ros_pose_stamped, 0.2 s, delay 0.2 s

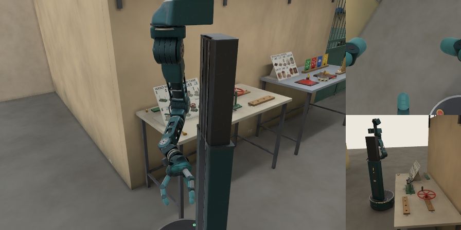R 84 291 169, 1 82 -58, 39 -53 -75, 102, tips 0 -59 153, 51 30 153, -51 30 152. Base. Camera 204 932 797, -13 -90 -41, -99 15 -3
pose: {position: {x: 0.0840, y: 0.2906, z: 0.1692}, orientation: {x: -0.870, y: -0.175, z: -0.097, w: 0.450}}
gripper: {position: 0.1020}
thumb: {thumb_x: 0.0000, thumb_y: -0.0592, thumb_z: 0.1526}
index: {index_x: 0.0513, index_y: 0.0296, index_z: 0.1527}
middle: {middle_x: -0.0515, middle_y: 0.0297, middle_z: 0.1524}
base: {forward: 0.0000, left: 0.0000, turn_left: 0.000}

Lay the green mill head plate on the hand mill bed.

pose: {position: {x: 0.0835, y: 0.2898, z: 0.1699}, orientation: {x: -0.870, y: -0.175, z: -0.098, w: 0.451}}
gripper: {position: 0.1024}
thumb: {thumb_x: 0.0000, thumb_y: -0.0594, thumb_z: 0.1526}
index: {index_x: 0.0509, index_y: 0.0291, index_z: 0.1527}
middle: {middle_x: -0.0508, middle_y: 0.0291, middle_z: 0.1523}
base: {forward: 0.0951, left: -0.0117, turn_left: -0.260}
